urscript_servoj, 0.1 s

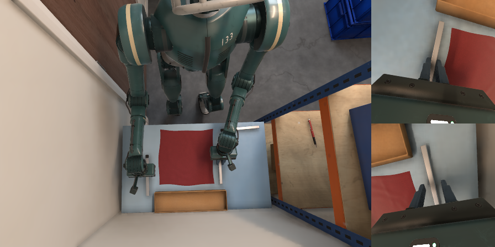R joints 21 8 3 95 7 -101 2, 508 -291 36, 25 -1 -97, -8 -100 -1, 40. L joints 15 -4 -25 96 -6 -87 20, 494 59 16, 43 -5 -90, -9 -100 1, 13. Torso joints 430. Base. Camera 452 -107 1032, -16 3 -99, 12 99 1
servoj([0.3617, 0.1475, 0.0456, 1.6506, 0.1301, -1.7630, 0.0379]) # right
rq_move(163) # right
servoj([0.2655, -0.0765, -0.4423, 1.6762, -0.1004, -1.5251, 0.3469]) # left
rq_move(225) # left
set_torso([0.430])
set_base([0.000, 0.000, 0.0000])

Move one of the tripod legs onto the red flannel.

servoj([0.2872, -0.0775, -0.4495, 1.7015, -0.0864, -1.5688, 0.3170]) # left
rq_move(239) # left
